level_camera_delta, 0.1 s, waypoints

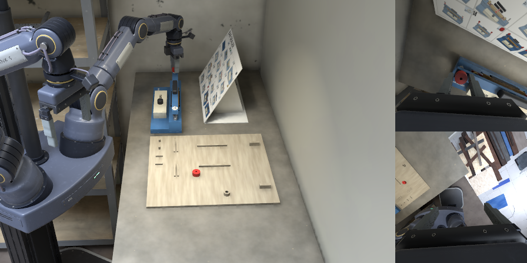R -292 617 919, 0 100 0, -45 0 -89, 110. L -101 1005 1992, 0 100 0, 38 0 -92, 36. Base. Camera 1138, 0 56 83, 100 0 0

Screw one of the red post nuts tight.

R501500500500500500500 L500501500500456500480 B500499500
